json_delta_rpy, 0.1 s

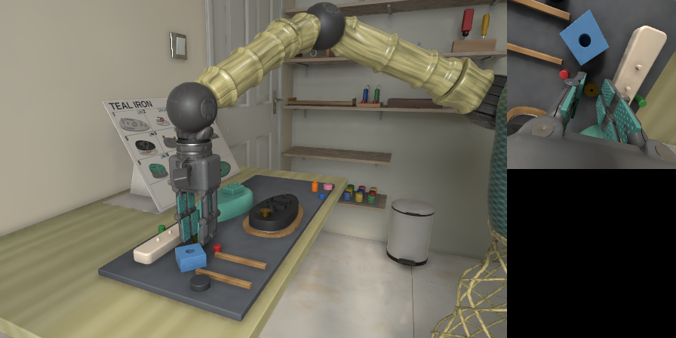R 872 11 39, 0 0 -100, 86 -52 0, 29. Camera 830 582 306, -11 -96 -25, -99 12 0

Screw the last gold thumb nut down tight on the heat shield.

{"arm": {"position": {"x": 0.2, "y": -0.2, "z": -0.6}, "grip": 0.14}}
